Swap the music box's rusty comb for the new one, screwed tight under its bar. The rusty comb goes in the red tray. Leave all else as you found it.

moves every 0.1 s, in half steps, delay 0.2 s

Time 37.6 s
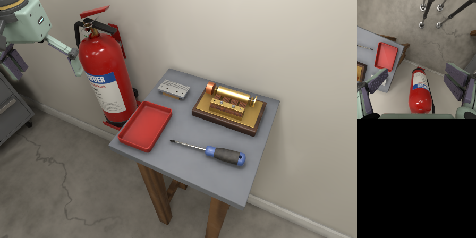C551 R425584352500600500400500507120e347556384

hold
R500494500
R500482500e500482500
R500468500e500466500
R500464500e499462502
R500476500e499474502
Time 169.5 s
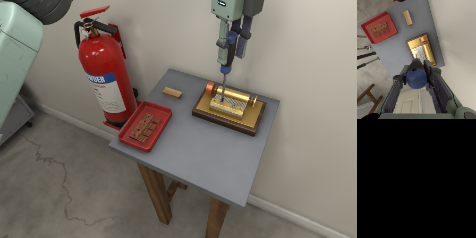C551 R522583363500600500574500568032e434544360

hold
R501498503
R502482501
R500468500500500500500
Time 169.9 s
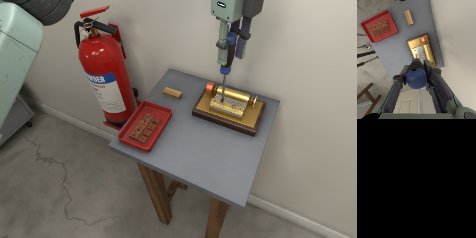C551 R522583363500600500573500568032e434544360

R499462497
R500476500
hold
hold
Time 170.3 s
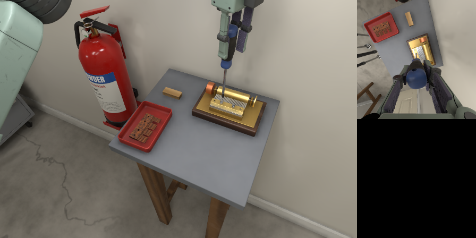C551 R522578363500600500573500569032e435542359

hold
hold
R499510502
R498520504
R498524504
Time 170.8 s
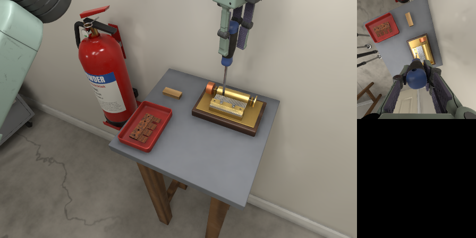C551 R522578364500600500573500568032e435542358

R500520500
R500514500
R500512500
R500514500
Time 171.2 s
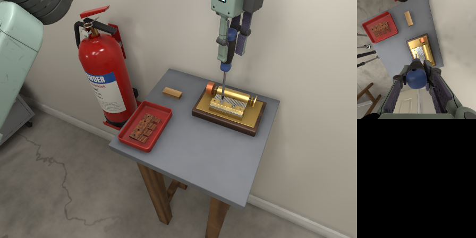C551 R522582364500600500573500568032e434543360

R500516500
hold
R500506500
hold
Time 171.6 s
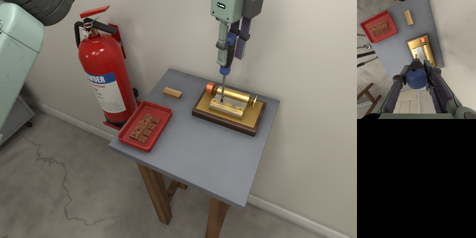C551 R521584364500600500573500568032e434545360

hold
R500506500500546500500
R500506500500594500500
R500506500500616500500
R501506498500620500500
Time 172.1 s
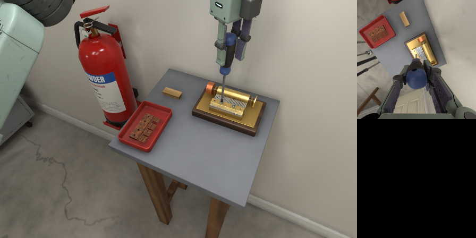C551 R521584364500600500586500552032e434545361

R499506497500618500500
R498506499499620502500
R497506501499622502500
R497506501500620500500
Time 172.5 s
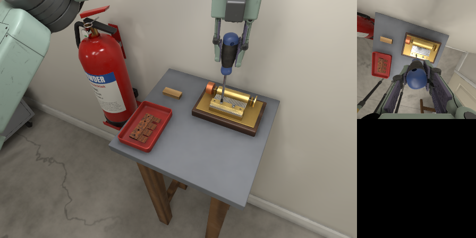C551 R521584363500600500591500459032e435550363

R497506501500618500500
R499506502499618502500
R499506502499618502500
R499506502499618502500
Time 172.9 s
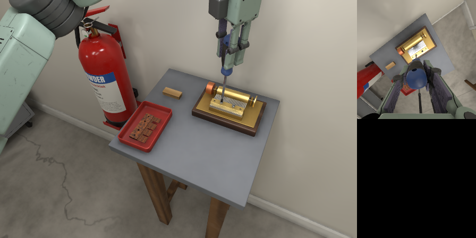C551 R521584363501600500539500408032e435552364

R499506502500618500500e498504504
R499506502500618500500
R499506502499618502500
R501506503499622502500
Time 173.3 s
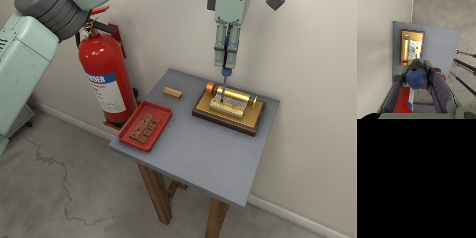C551 R521584363501600500456500410032e436555365

R501506503499622502500e496498498
R499506502500618500500
R501506503500620500500
R501506503499618502500
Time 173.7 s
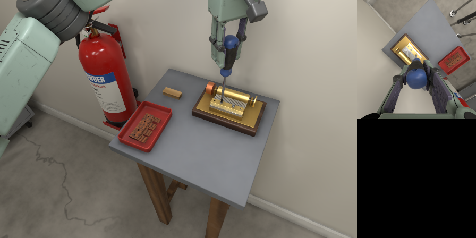C551 R521584364500600500403500475032e436555365

R501506503499618502500e499492497
R502504501500612500500
R502496501502572501500
R502488501502520501500
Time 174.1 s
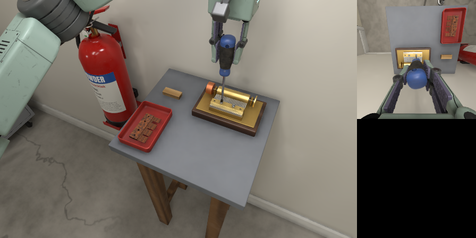C551 R521584364500600499423501564032e436555365

R500488500502456501500
R498492499500406500500
R498498499500384500500
R498500499500378500500
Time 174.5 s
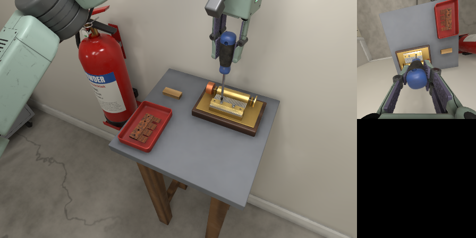C551 R521583364500600500416500554032e437554364

R499500497500378500500
R499500497500376500500
R499498497500378500500
R498500499500376500500
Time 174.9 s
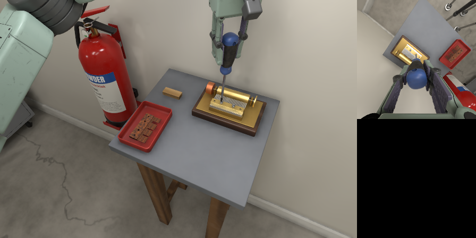C551 R521583364500600500405500469032e435550363

R500498500500376500500
R501500498500376500500
R501500498500376500500
R501500498501378498500e498496499
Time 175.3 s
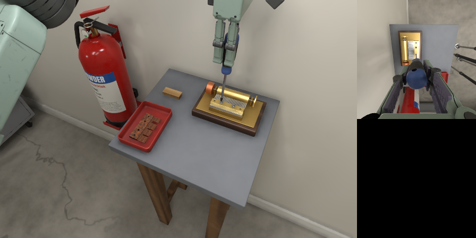C551 R521583364500600500465500406032e434546362

R502498501500376500500e502504501
R503500499500378500500e503500499
R503500499500376500500e504502500
R501498498500376500500
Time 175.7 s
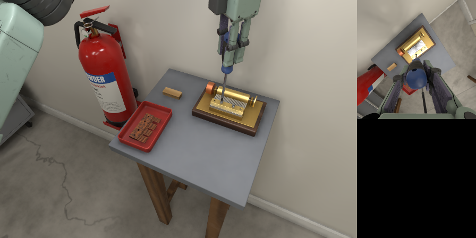C551 R521583363500600500560500420032e434544361

R502500501500376500500e502496496
R501498503500376500500e504502500
R502500501500374500500e504506502
R501500503500380500500
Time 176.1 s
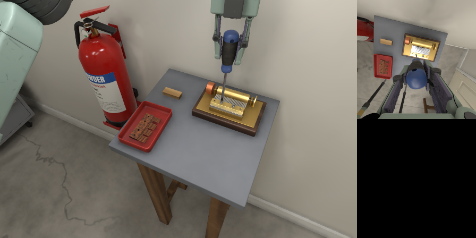C551 R521583363500600500600500497032e434544360

R499502502500402500500e502500501
R500502500500426500500e502510505
R500510500499460502500
R500514500
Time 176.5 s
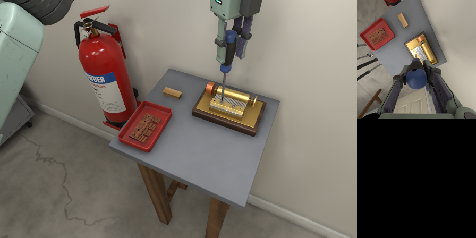C551 R521583364500600500577500564032e434545361

R500512500500498500500
hold
hold
R500506500500548500500
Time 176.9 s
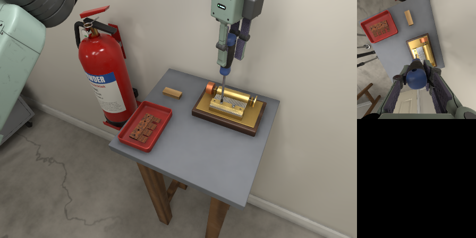C551 R521584364500600500573500569032e434546361

R500506500500596500500
R500506500500618500500
R500506500498620499500
R498506499498620499500
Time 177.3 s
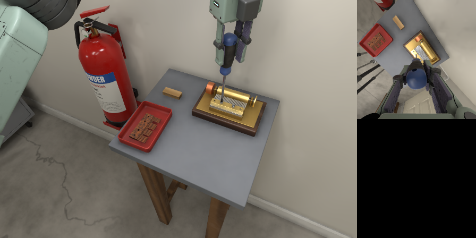C551 R521584364500600500595500533032e434547362

R498506499500620500500
R498506499500622500500
R498506499500622500500
R499506502497620501500
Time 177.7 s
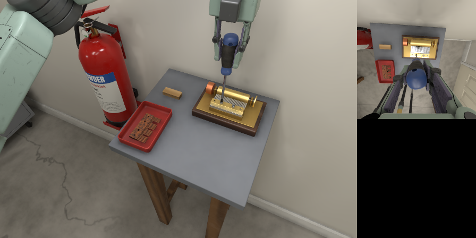C551 R521585363500600500586500449032e435551363

R499506502497620501500e507526508
R499506502500620500500
R498506499500622500500e496502503
R499506502500622500500
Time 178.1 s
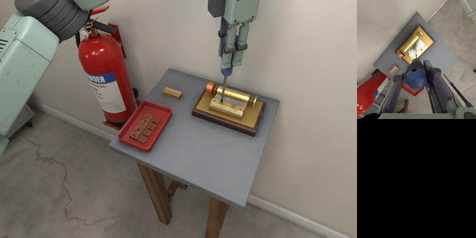C551 R521585363500600500509500400032e436556365

R499506502499622502500
R501506503499620502500
R499506502499620502500e496494498
R499506502499622502500
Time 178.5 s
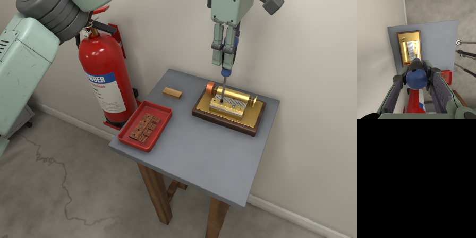C551 R521585364500600501438501421032e436556365

R501506503499622502500
R501506503499618502500
R501506503499618502500e499492497
R502506501499622502500
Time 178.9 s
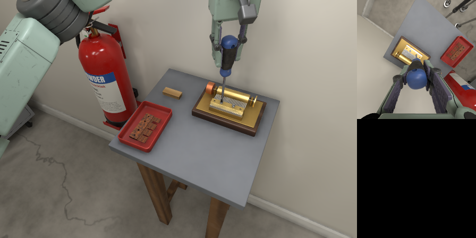C551 R521585364500600500400500495032e436556365

R502504501499612502500
R502496501500572500500
R500490500500522500500
R498488499502456501500
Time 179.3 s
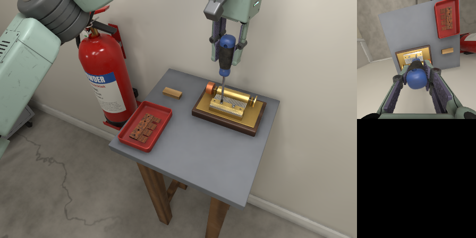C551 R521585364500600499429501571032e437556365

R498492499502406501500
R498498499500382500500
R498500499498376499500
R498500499500378500500
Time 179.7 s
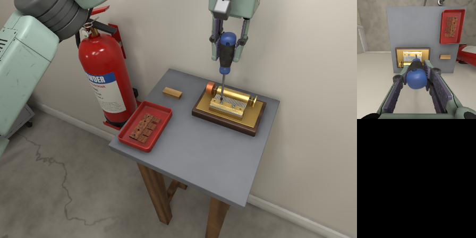C551 R521583364500600500403500524032e436553364

R499500497500376500500
R499500497500374500500
R501498498500376500500e497488496
R500498500500376500500
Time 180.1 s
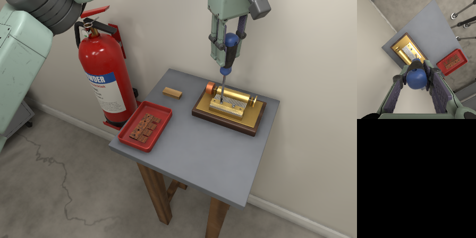C551 R521583364500600500414500449032e435550363

R501500498500378500500
R501500498500378500500
R501500498500378500500
R503498499500374500500e499486493
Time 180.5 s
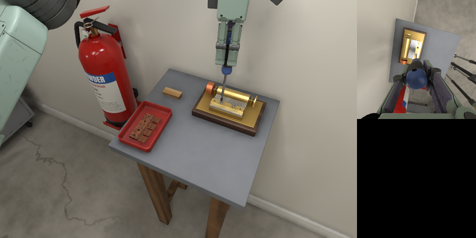C551 R521583363500600500486500401032e434547362

R503498499500374500500e502498496
R503500499500376500500
R502500501500378500500e502504501
R502498501500376500500
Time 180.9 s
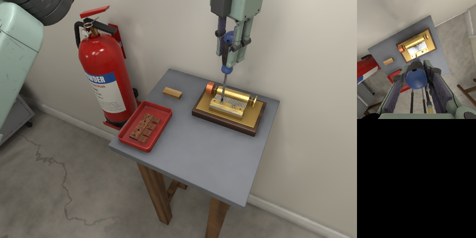C551 R521583363500600500569500427032e434544361

R501500503500376500500e501498498
R501500503500374500500e502500501
R500500500500378500500e503508504
R499502502500398500500
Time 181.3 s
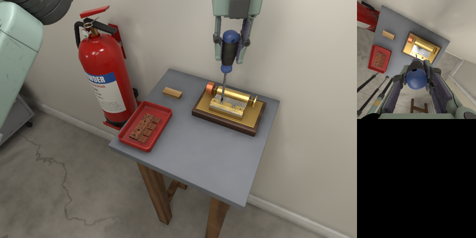C551 R521583364500600500598500519032e434544360

R499504502500428500500
R500508500500460500500
R501514498
R500512500
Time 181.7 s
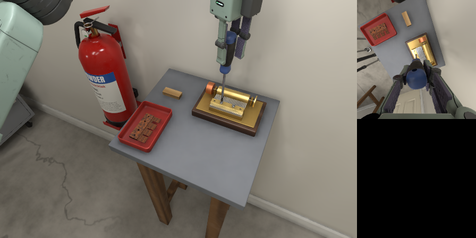C551 R521584364500600500574500567032e434544360

hold
hold
R500506500499548502500
R500506500500596500500
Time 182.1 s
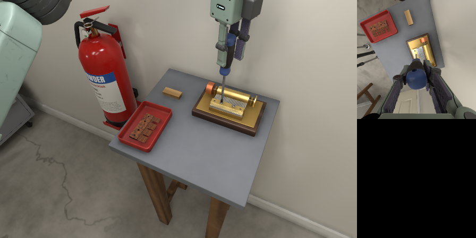C551 R521585364500600500573500569032e433544360

R501506498500616500500
R500506500500620500500
R499506497500622500500
R498506499500620500500
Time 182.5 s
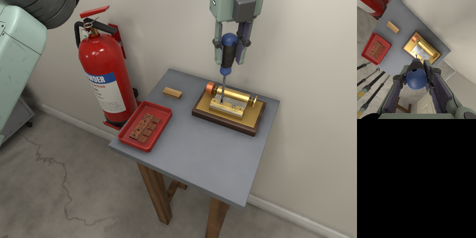C551 R521585363500600500599500512032e434547362

R498506499500620500500
R497506501497620501500
R499506502497620501500
R499506502500620500500
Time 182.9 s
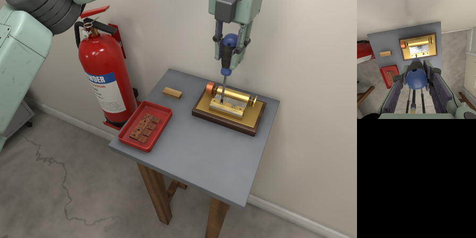C551 R521585363500600501574500432032e435550363

R500506500500620500500
R497506501500618500500
R499506502497622501500e500510504
R499506502497622501500
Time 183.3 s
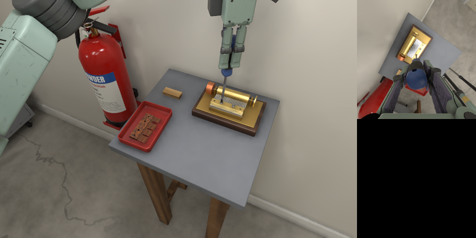C551 R521585363500600501498501400032e436554364

R499506502499622502500
R499506502499620502500
R501506503499620502500e499496497
R501506503499622502500
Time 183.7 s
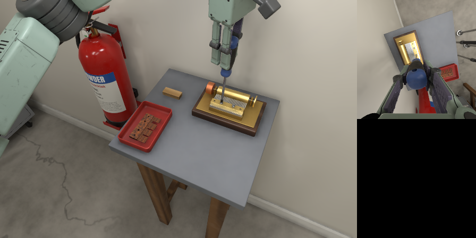C551 R521585364501600500417501445032e436556365

R501506503499622502500
R501506503499620502500
R502506501500622500500e498494499
R500504500500612500500
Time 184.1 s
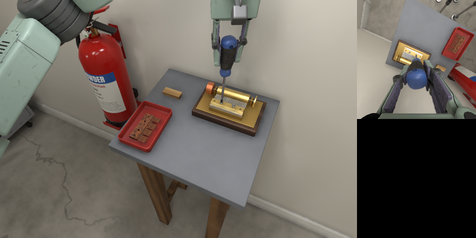C551 R521585364500600500404500527032e437557365

R500496500502572501500e500488496
R502488501502520501500
R499488502500458500500
R498494499500406500500
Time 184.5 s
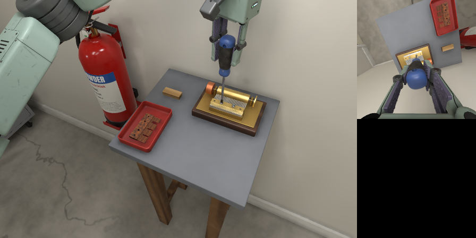C551 R521585364500600500430500571032e436555365

R498500499500382500500
R498498499500376500500
R498498499500376500500
R498498499500376500500e497490496
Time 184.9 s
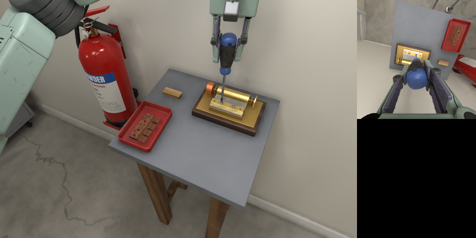C551 R521583364500600500401500514032e435552364

R499500497500376500500
R499500497500376500500
R501500498500376500500
R501500498500376500500
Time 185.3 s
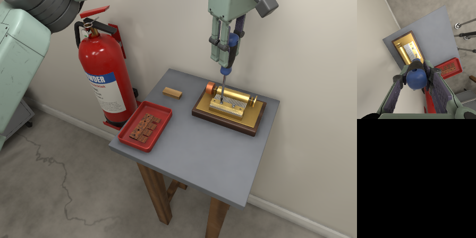C551 R520583364500600500435500424032e434548362

R501500498500378500500
R501498498500376500500e499492497
R503498499500374500500
R503500499500378500500e502504501
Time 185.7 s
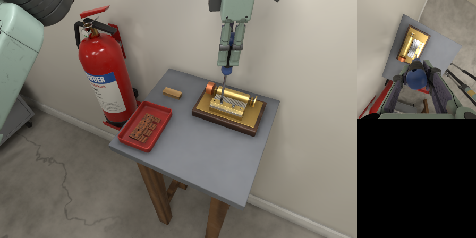C551 R521583363500600500520500402032e433544361

R502500501500376500500e502506501
R502500501500378500500
R502498501500376500500e500492496
R502498501500376500500e503506504
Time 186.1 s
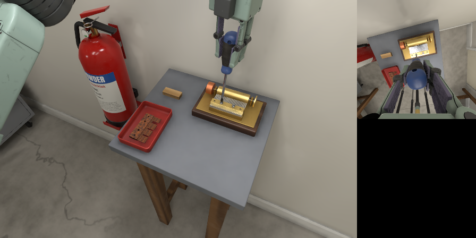C551 R521583363500600500583500445032e434545361

R501500503500376500500
R501502503500380500500e499496497
R500500500500402500500e503508504
R500504500500426500500
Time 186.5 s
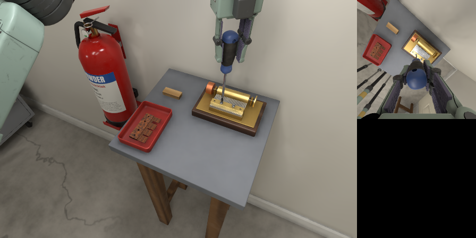C551 R521583364500600500595500530032e434544360

R500510500500460500500
R500514500
R500510500
hold
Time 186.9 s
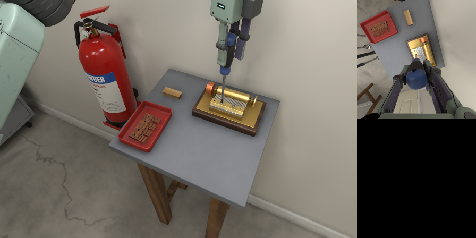C551 R521585364500600500573500569032e434545361

hold
R500506500500546500500
R501506498500592500500
R501506498500614500500
R501506498500616500500
